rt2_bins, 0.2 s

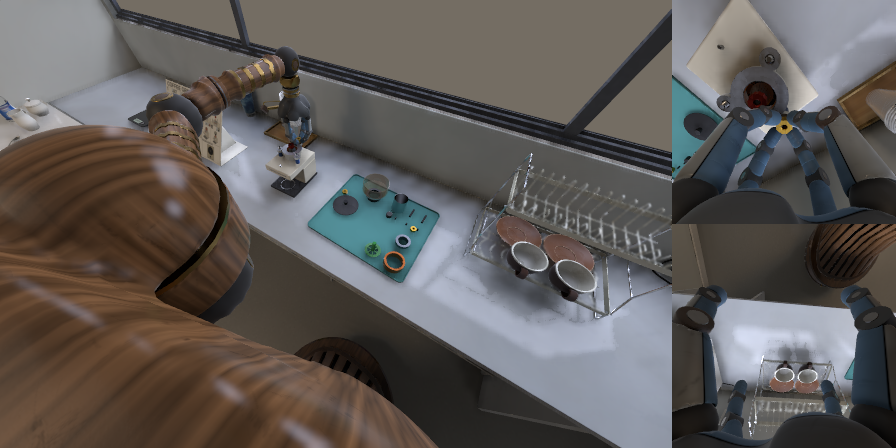R 365 -468 1303, 0 0 -100, 61 79 0, 195, tips 0 -110 179, 109 0 179, 0 109 179, -109 0 179. L 703 669 1074, 0 0 -100, -13 99 0, 18, tips 0 20 179, 19 0 178, 0 -18 178, -19 0 179. Base. Camera 94 42 1655, 47 33 -82, 57 -82 0

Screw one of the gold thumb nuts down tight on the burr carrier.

0 128 128 128 128 128 128 0 128 128 128 128 128 128 128 128 128 128 128 128 129 128 128 128 128 55 251 128 128 128 128 128 128 128 128 128 128 128 128 128 128 128
